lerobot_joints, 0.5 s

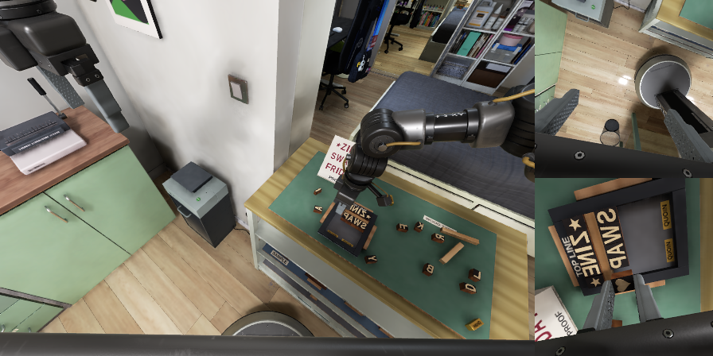R joints 95 32 -115 109 -68 -3 112, 483 -230 66, 0 0 -100, -80 60 0, 25. L joints 156 33 -125 115 -75 50 131, 410 270 450, 0 0 -100, -52 -86 0, 110. Torso joints 686. Camera 127 1 632, 64 1 -77, 1 -100 0
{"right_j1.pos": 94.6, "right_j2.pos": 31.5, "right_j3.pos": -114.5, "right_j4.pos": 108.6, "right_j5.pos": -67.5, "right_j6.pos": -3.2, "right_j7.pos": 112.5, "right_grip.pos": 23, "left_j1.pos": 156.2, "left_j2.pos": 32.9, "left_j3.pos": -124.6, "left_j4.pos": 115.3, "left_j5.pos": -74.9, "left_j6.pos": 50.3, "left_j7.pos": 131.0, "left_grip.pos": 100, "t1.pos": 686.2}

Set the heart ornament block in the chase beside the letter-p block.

{"right_j1.pos": 93.8, "right_j2.pos": 31.3, "right_j3.pos": -114.7, "right_j4.pos": 107.6, "right_j5.pos": -67.1, "right_j6.pos": -3.7, "right_j7.pos": 111.8, "right_grip.pos": 12, "left_j1.pos": 156.1, "left_j2.pos": 33.0, "left_j3.pos": -124.6, "left_j4.pos": 115.5, "left_j5.pos": -74.8, "left_j6.pos": 50.1, "left_j7.pos": 131.2, "left_grip.pos": 100, "t1.pos": 686.4}
